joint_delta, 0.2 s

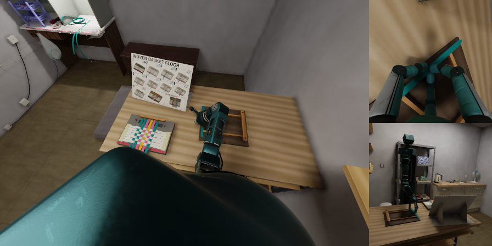R joints -27 26 77 35 -100 47, 507 300 33, 40 30 -86, 87 -43 25, 9, tips 0 -16 152, 6 4 149, -13 8 152. Torso joints 705. Base. Head 44 58. Camera 79 48 766, 38 37 -85, 70 -71 0

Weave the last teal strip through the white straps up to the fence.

R500500500500500500491t500505498i500499500m506496497 B500500500
